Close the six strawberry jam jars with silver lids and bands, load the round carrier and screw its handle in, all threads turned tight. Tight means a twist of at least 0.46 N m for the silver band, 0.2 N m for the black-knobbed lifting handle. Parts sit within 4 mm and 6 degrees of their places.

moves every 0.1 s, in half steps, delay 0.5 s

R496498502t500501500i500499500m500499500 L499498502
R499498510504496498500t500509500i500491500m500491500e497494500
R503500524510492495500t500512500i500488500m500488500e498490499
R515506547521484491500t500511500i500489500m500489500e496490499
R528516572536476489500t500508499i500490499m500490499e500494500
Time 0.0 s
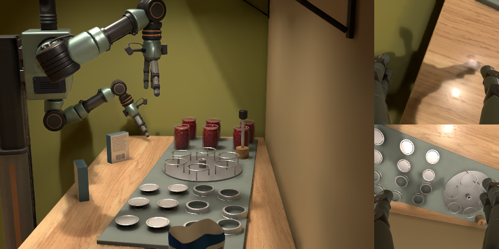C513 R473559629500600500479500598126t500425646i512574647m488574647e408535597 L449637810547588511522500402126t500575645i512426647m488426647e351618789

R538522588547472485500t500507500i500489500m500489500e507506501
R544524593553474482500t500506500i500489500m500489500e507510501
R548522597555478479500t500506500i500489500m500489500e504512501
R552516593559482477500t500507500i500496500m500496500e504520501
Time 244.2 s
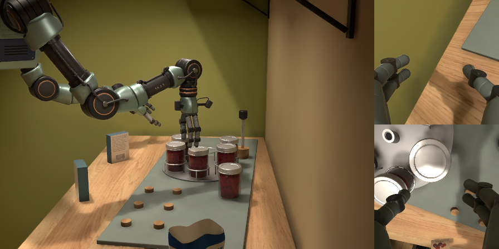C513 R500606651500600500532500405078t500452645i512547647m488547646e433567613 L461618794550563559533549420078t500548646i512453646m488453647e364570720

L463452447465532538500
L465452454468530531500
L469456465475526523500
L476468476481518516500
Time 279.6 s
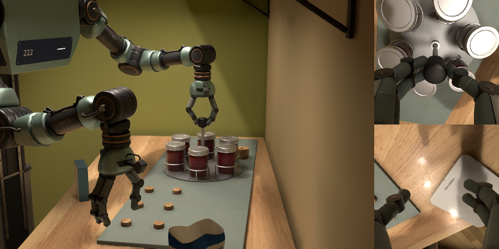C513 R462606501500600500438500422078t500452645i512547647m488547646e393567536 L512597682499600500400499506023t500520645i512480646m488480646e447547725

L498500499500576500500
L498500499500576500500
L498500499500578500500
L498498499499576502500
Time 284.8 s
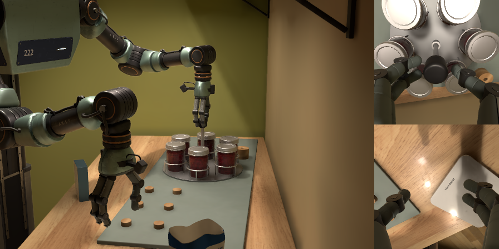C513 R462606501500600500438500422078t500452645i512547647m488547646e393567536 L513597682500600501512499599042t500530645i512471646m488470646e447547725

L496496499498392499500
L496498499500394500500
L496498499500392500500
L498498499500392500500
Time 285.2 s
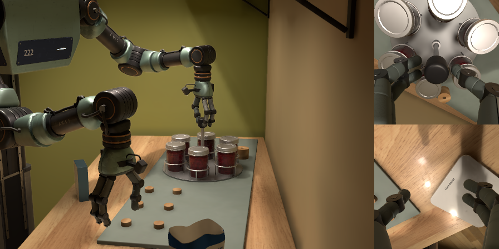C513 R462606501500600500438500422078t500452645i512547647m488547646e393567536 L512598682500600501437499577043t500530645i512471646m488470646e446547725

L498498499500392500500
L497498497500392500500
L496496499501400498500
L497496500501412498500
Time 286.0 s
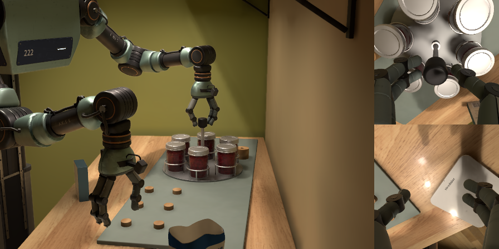C513 R462606501500600500438500422078t500452645i512547647m488547646e393567536 L512597681500600500424500435043t500530645i512471646m488470646e446547725

hold
L496494499t500499500i500501500m500501500
L496492499498500499500t500496500i500504500m500504500
hold
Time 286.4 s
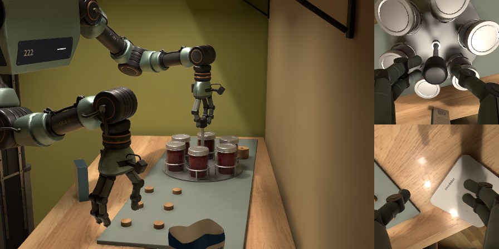C513 R462606501500600500438500422078t500452645i512547647m488547646e393567536 L512598681500600500454500411043t500530645i512471646m488470646e446547725

L497496500t500496500i500504500m500504500
Lt500496500i500504500m500504500
Lt500496500i500504500m500504500
Lt500496500i500504500m500504500
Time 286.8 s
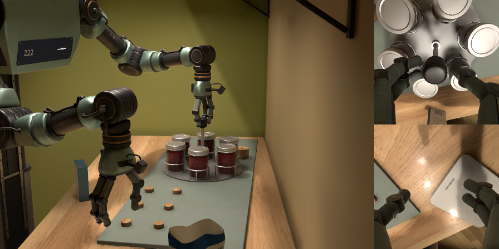C513 R462606501500600500438500422078t500452645i512547647m488547646e393567536 L512597681500600500454500411041t500529645i512472646m488471646e447547726

Lt500496500i500504500m500504500
Lt500496500i500504500m500499500
L496498499501504498500t500501500i500501500m500501500
L496498499501522498500t500491497i500507498m500508498
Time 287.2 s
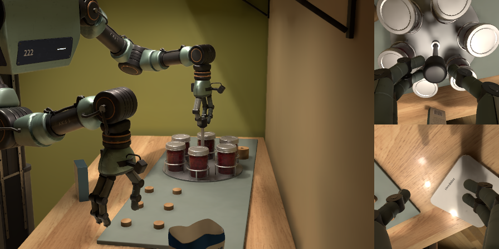C513 R462606501500600500438500422078t500452645i512547647m488547646e393567536 L513597681500600499454500411030t500524645i512477646m488476646e447546726

L497500500500542500500t500482493i500514495m500516495
L497500500500552500500m500514495
L497500500500554500500t500482493i500514495m500514495
L497502500500554500500t500481492i500515495m500515495
L497502500500554500500t500480492i500516495m500516495
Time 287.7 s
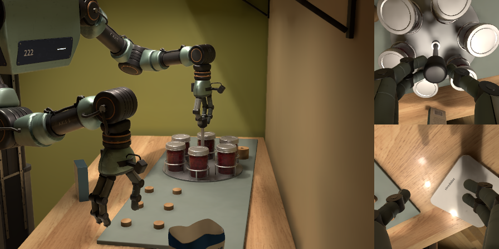C513 R462606501500600500438500422078t500452645i512547647m488547646e393567536 L513597681501600500453500411027t500522645i512478647m488477646e446547726

L496502502500556500500t500477490i500518494m500518494
L497500500500554500500t500476489i500519493m500520493
L497500500498554499500
L497500500498554499500
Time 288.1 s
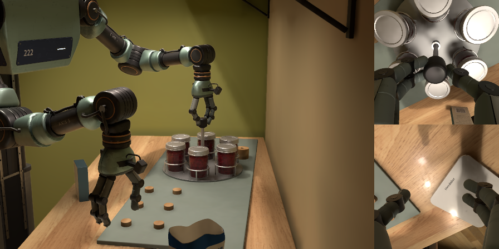C513 R462606501500600500438500422078t500452645i512547647m488547646e393567536 L512597681500600500422500437023t500520645i512480646m488479646e446547726

L497500500500552500500
L499500502500554500500
L499500502500554500500
L499500502500554500500
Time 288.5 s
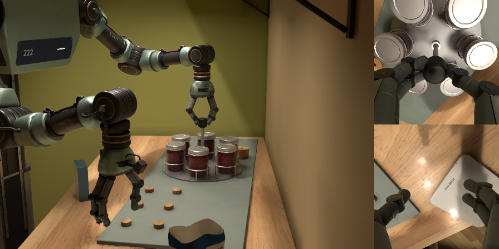C513 R462606501500600500438500422078t500452645i512547647m488547646e393567536 L512597681500600500403500474023t500520645i512481646m488479646e446546726

L499500502500554500500
L499500502500554500500
L499498502501554498500
L500498500500552497500
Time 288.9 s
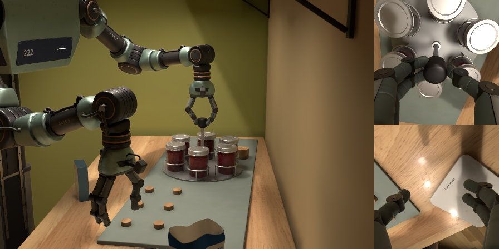C513 R462606501500600500438500422078t500452645i512547647m488547646e393567536 L512597682500600499401500515023t500520644i512481646m488479646e446546727

L500500500498554499500
L500500500500554500500
L500498500500554500500
L500498500500554500500
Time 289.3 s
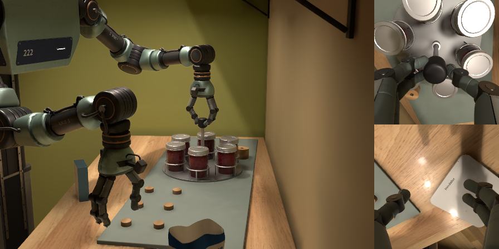C513 R462606501500600500438500422078t500452645i512547647m488547646e393567536 L512597682500600499415500553023t500520644i512481646m488480646e446546727

L498500499500554500500
L498500499498554499500
L498498499498554499500
L498498499501554498500
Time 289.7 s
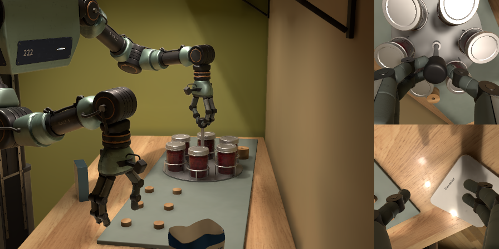C513 R462606501500600500438500422078t500452645i512547647m488547646e393567536 L512597682500600499443501582023t500520644i512481646m488480646e446546727

L500500497501554498500
L500498497500556500500
L500498497498556499500
L500500497498554499500
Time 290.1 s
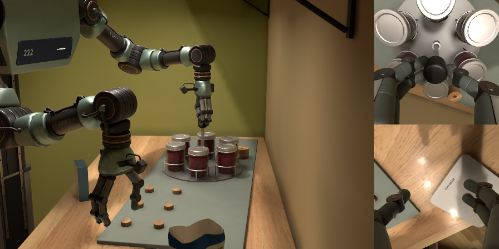C513 R462606501500600500438500422078t500452645i512547647m488547646e393567536 L512597682500600499480501598023t500520644i512481646m488480646e446545727

L500498497500554500500
L500498497500556500500
L500500497500556500500
L498500496498554499500
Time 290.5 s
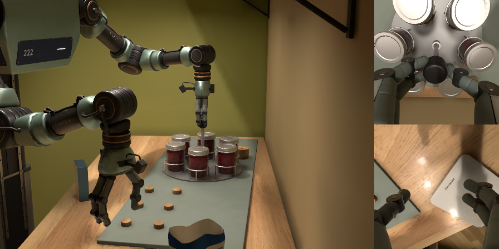C513 R462606501500600500438500422078t500452645i512547647m488547646e393567536 L513597682500600500521501598023t500520644i512481646m488480646e447546726

L498498496498540499500
L497498500500482500500
hold
hold
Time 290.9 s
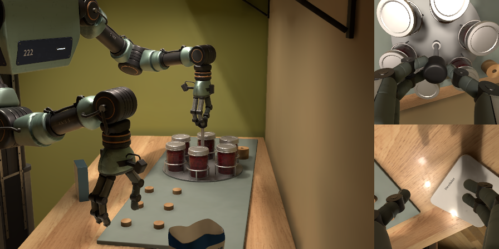C513 R462606501500600500438500422078t500452645i512547647m488547646e393567536 L513597682500600500558501582023t500520644i512480646m488480646e447547726

hold
hold
L498498499500500500500t500487496i500510497m500510497
L498498499500502500500t500501500i500501500m500501500
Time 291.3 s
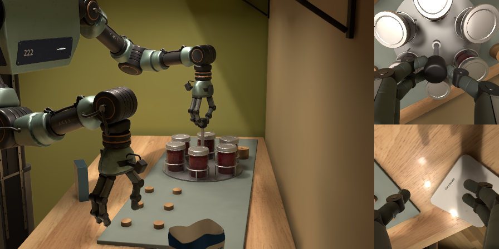C513 R462606501500600500438500422078t500452645i512547647m488547646e393567536 L513597682500600499567501575023t500520644i512480646m488480646e447546726

L497498500500502500500t500502500i500499500m500499500
L497496500501502498500t500502500i500497500m500497500
L497482500501498498500t500503500i500496500m500496500
L497462500500494500500t500508500i500491500m500492500
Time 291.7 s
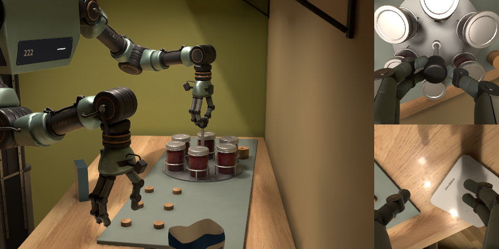C513 R462606501500600500438500422078t500452645i512547647m488547646e393567536 L513597682499600499564501577023t500520645i512480646m488480646e447546726

L497430500500494500500t500514500i500486500m500487500
L497404500
L496394499
L496400499
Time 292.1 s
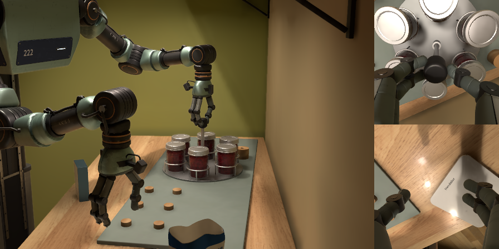C513 R462606501500600500438500422078t500452645i512547647m488547646e393567536 L513597682500600500565500576028t500523645i512478647m488477646e447545726

L496418502
L496434502
L494456500
L494474500
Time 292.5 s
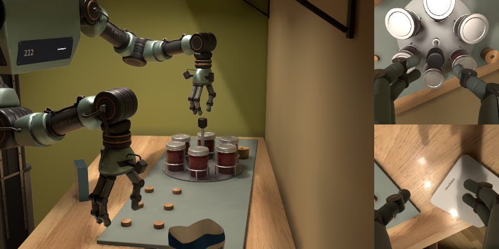C513 R462606501500600500438500422078t500452645i512547647m488547646e393567536 L513584682500600500563500578051t500535645i512467647m488467647e450537730

L496488502
hold
hold
hold
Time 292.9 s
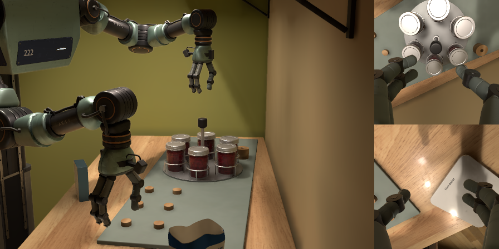C513 R462606501500600500438500422078t500452645i512547647m488547646e393567536 L513564682500600500563500578056t500537645i512464646m488464646e455526733

hold
L496498499501500498500
hold
hold
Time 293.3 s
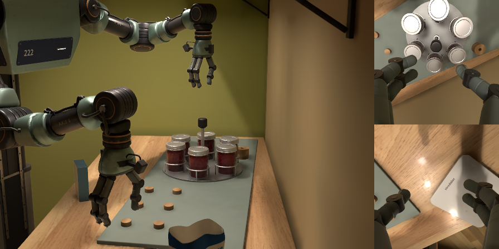C513 R462606501500600500438500422078t500452645i512547647m488547646e393567536 L513562682500600500563500578056t500537645i512464646m488464646e455526733

L496496502
hold
hold
hold
hold
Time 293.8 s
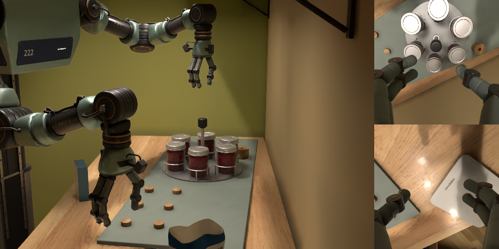C513 R462606501500600500438500422078t500452645i512547647m488547646e393567536 L513562682500600500563500578056t500537645i512464646m488464646e455527732

hold
hold
hold
hold
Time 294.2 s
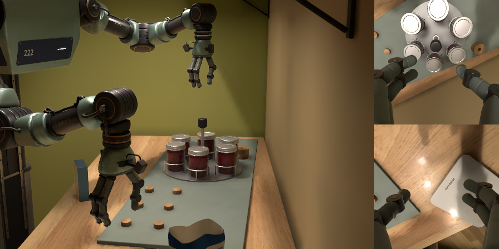C513 R462606501500600500438500422078t500452645i512547647m488547646e393567536 L513562682500600500563500578056t500537645i512464646m488464646e455526732

hold
hold
hold
hold
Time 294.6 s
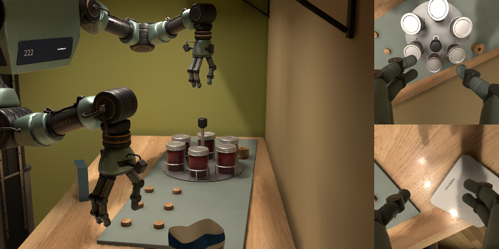C513 R462606501500600500438500422078t500452645i512547647m488547646e393567536 L513562682500600500563500578056t500537645i512464646m488464646e455526732

done
